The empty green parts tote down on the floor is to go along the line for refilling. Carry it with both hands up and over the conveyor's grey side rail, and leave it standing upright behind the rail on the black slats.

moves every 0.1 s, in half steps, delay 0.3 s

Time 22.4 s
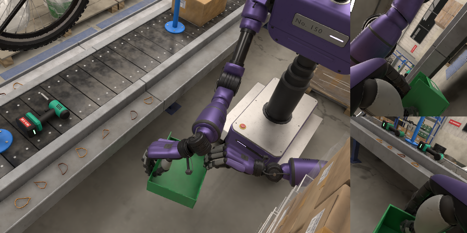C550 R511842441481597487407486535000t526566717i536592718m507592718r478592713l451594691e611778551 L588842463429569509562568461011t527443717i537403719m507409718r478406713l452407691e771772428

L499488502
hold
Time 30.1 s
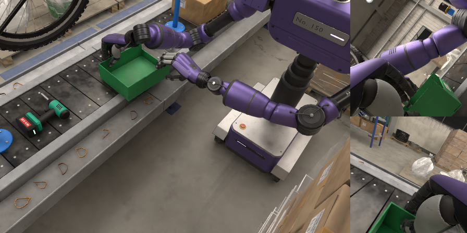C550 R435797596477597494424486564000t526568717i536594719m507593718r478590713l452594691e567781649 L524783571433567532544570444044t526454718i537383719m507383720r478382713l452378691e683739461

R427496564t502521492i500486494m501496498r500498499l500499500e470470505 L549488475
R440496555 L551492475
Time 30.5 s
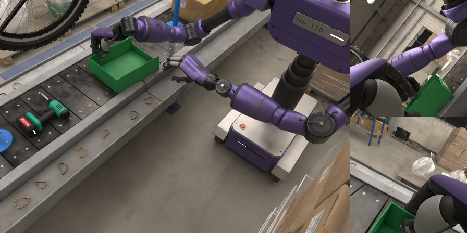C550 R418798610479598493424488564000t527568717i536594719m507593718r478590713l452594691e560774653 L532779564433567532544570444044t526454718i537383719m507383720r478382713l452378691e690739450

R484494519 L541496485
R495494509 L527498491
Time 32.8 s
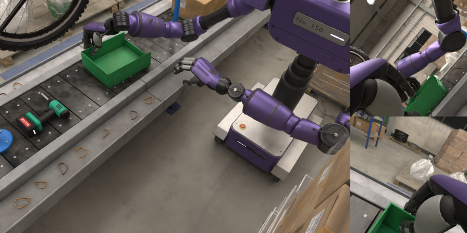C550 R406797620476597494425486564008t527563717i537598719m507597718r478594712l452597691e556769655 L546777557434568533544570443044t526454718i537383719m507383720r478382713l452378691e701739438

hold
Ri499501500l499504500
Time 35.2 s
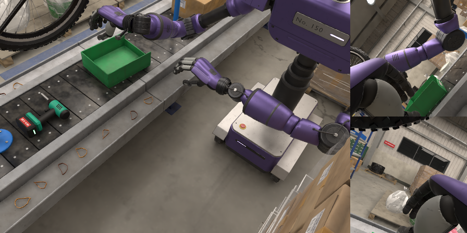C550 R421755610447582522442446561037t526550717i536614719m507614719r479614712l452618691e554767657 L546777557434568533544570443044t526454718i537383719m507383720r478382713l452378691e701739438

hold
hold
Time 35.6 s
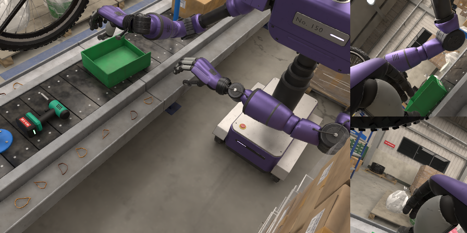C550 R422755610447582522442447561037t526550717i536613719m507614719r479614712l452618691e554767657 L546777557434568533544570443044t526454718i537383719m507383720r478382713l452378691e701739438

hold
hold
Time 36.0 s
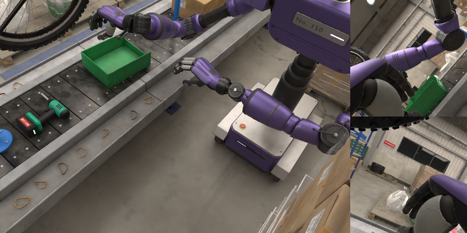C550 R422755610447582522442447561037t526550717i536614719m507614719r479614712l452618691e554767657 L546777557434568533544570443044t526454718i537383719m507383720r478382713l452378691e701739438

done
